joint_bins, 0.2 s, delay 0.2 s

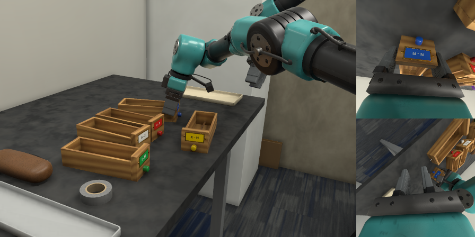R joints 5 43 86 18 55 -16, 659 -257 907, 0 57 -82, -1 82 57, 27. L joints -24 84 36 -34 65 72, 840 -67 821, 20 14 -97, -56 83 1, 78. Camera 164 651 1163, 62 -69 -36, -74 -68 3

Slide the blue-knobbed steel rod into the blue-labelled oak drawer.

128 128 128 128 128 128 231 125 119 134 129 132 129 254
